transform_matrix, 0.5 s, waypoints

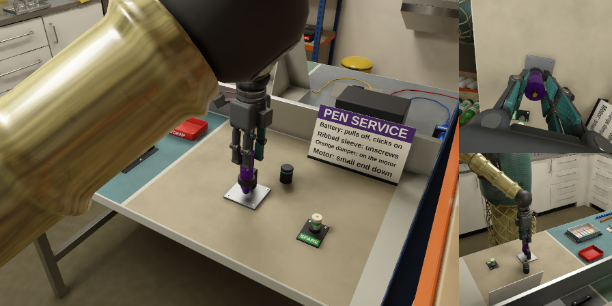R 834 -260 128, 0 1 -100, 100 -10 -1, 34. Base. Camera 193 -623 632, 69 45 -56, 55 -84 1
matrix: 0.100 0.995 -0.005 0.834 0.995 -0.100 0.006 -0.260 0.005 -0.005 -1.000 0.128; gripper: 0.034
base: 0.000 0.000 0.000

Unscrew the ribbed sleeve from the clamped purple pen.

matrix: 0.712 0.702 -0.014 0.833 0.702 -0.712 0.004 -0.260 -0.007 -0.013 -1.000 0.130; gripper: 0.038
